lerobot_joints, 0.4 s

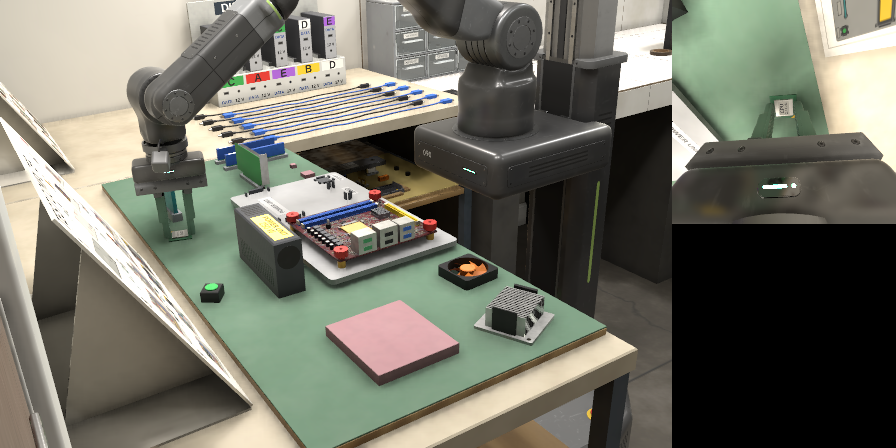R joints -1 64 61 0 55 -72, 695 -49 26, 0 0 -100, 96 -28 0, 28. Torso joints 483. Base. Camera 966 997 483, -43 -80 -41, -87 50 -6
{"j1.pos": -1.5, "j2.pos": 63.9, "j3.pos": 60.7, "j4.pos": 0.0, "j5.pos": 55.3, "j6.pos": -72.5, "grip.pos": 26, "t1.pos": 482.5, "forward.pos": 0.0, "left.pos": 0.0, "turn_left.pos": 0.0}

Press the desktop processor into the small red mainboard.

{"j1.pos": -1.5, "j2.pos": 63.5, "j3.pos": 60.7, "j4.pos": 0.0, "j5.pos": 55.8, "j6.pos": -72.2, "grip.pos": 0, "t1.pos": 482.6, "forward.pos": 0.0, "left.pos": 0.1, "turn_left.pos": 0.0}
